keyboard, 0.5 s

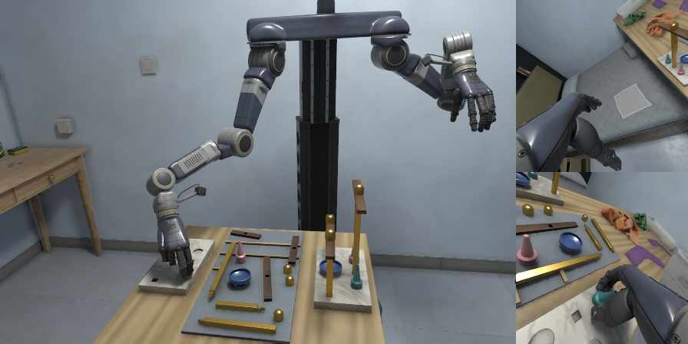R -226 567 844, 2 100 2, 35 1 -94, 31, tips 15 24 125, 24 69 126, 6 71 125, -10 42 57, -22 41 51. L 575 258 1037, 0 100 0, -4 0 100, 96, tips 15 12 123, 21 -106 124, 4 -106 125, -13 -107 122, -28 -104 102. Base. Camera 605, -2 34 94, 100 5 0

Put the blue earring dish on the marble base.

R> r26 s1 z41 thumb 0 -17 0 index 0 16 0 middle 0 15 1 ring 0 -2 8 little 0 -1 6
